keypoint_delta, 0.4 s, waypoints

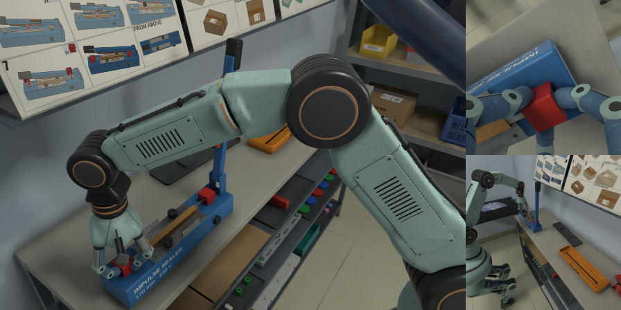R -205 566 443, 0 100 1, -99 -1 10, 27, tips 0 -20 145, 16 10 144, -21 14 145. Base. Camera 1489, 1 57 82, 100 -1 0

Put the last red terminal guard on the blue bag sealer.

R500498501473499502526499496t500510496i489493494m513492494
